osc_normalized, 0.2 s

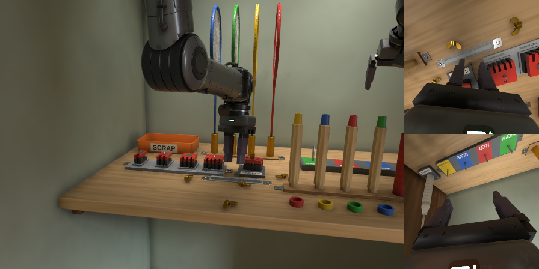R 460 -256 268, 57 -8 -82, 16 99 2, 94. L 392 144 56, -19 2 -98, 51 85 -8, 33. Base. Camera -450 80 318, 96 18 -22, 19 -98 1

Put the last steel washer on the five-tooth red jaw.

[0.000, 0.000, 0.000, 0.000, 0.000, 0.000, -1.00, -0.007, -0.014, -0.038, -0.020, -0.013, 0.037, 0.30, 0.000, 0.000, 0.000]
